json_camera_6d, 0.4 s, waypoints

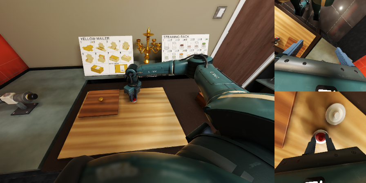R -27 45 628, 0 74 67, 66 -50 56, 32. L -320 49 46, 0 74 67, -87 34 -37, 110. Base. Head -30 42. Camera 486, 0 -74 -67
{"right": {"position": [-0.027, 0.045, 0.628], "rotation": [-0.754, -0.442, 0.486, 0.657, -0.504, 0.561], "gripper": 0.032}, "left": {"position": [-0.320, 0.049, 0.046], "rotation": [0.501, 0.579, -0.643, -0.865, 0.335, -0.372], "gripper": 0.110}, "base": [0.000, 0.000, 0.000], "head": [-0.523, 0.732]}

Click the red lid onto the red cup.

{"right": {"position": [-0.027, 0.045, 0.628], "rotation": [-0.754, -0.442, 0.486, 0.657, -0.503, 0.561], "gripper": 0.000}, "left": {"position": [-0.320, 0.049, 0.046], "rotation": [0.501, 0.579, -0.643, -0.865, 0.335, -0.372], "gripper": 0.110}, "base": [0.000, 0.000, 0.000], "head": [-0.520, 0.732]}
